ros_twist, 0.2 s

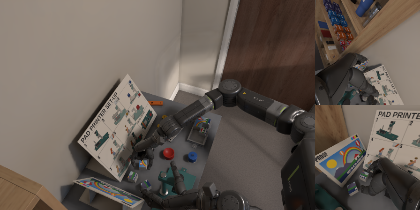R 624 -120 901, 3 58 -82, 100 -5 -1, 32, tips 15 14 125, 15 80 125, 6 43 75, -10 40 66, -21 39 59. L 512 48 1198, 65 -72 -23, -65 -69 32, 96, tips 15 12 123, 21 -106 124, 4 -106 125, -13 -107 122, -28 -104 102. Base. Camera 447 338 1903, 13 -62 -77, -99 -16 -3

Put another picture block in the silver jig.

right_twist: {linear: {x: 0.121, y: 0.044, z: -0.063}, angular: {x: -0.17, y: 0.02, z: -0.46}}
right_gripper: {position: 0.032}
right_thumb: {thumb_x: 0.000, thumb_y: 0.000, thumb_z: 0.000}
right_index: {index_x: 0.000, index_y: 0.000, index_z: 0.000}
right_middle: {middle_x: 0.000, middle_y: 0.000, middle_z: 0.000}
right_ring: {ring_x: 0.000, ring_y: 0.000, ring_z: 0.000}
right_little: {little_x: 0.000, little_y: 0.000, little_z: 0.000}
left_twist: {linear: {x: 0.002, y: 0.003, z: -0.001}, angular: {x: 0.00, y: 0.00, z: 0.00}}
left_gripper: {position: 0.096}
left_thumb: {thumb_x: 0.000, thumb_y: 0.000, thumb_z: 0.000}
left_index: {index_x: 0.000, index_y: 0.000, index_z: 0.000}
left_middle: {middle_x: 0.000, middle_y: 0.000, middle_z: 0.000}
left_ring: {ring_x: 0.000, ring_y: 0.000, ring_z: 0.000}
left_little: {little_x: 0.000, little_y: 0.000, little_z: 0.000}
cmd_vel: {linear: {x: 0.000, y: 0.000}, angular: {z: 0.00}}
